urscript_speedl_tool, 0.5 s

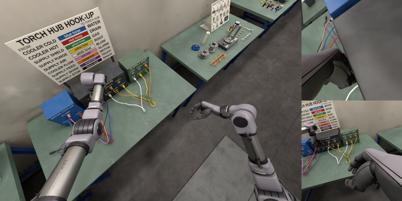R 242 595 199, -63 72 -29, -27 15 95, 23, tips 15 28 125, 22 66 125, 5 66 125, -11 40 66, -27 38 59. L -371 741 406, 31 87 38, 57 -49 66, 8, tips 14 -35 124, 21 -57 125, 5 -58 125, -12 -43 56, -28 -40 51. Base. Head 0 64. Camera 874, 0 90 44, 100 0 0

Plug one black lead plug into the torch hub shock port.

speedl(in_tool([0.000, 0.000, 0.000, 0.00, 0.00, 0.00]), a=5) # right
rq_move(194) # right
set_thumb([0.000, 0.000, 0.000]) # right
set_index([0.000, 0.000, 0.000]) # right
set_middle([0.000, 0.000, 0.000]) # right
set_ring([0.000, 0.000, 0.000]) # right
set_little([0.000, 0.000, 0.000]) # right
speedl(in_tool([0.014, 0.005, -0.001, 0.00, 0.02, 0.01]), a=5) # left
rq_move(255) # left
set_thumb([0.007, -0.043, -0.027]) # left
set_index([-0.002, 0.022, -0.011]) # left
set_middle([0.000, 0.023, -0.015]) # left
set_ring([0.000, 0.000, 0.000]) # left
set_little([0.000, 0.000, 0.000]) # left
set_base([0.000, 0.000, 0.000])
set_head([0.00, 0.00])
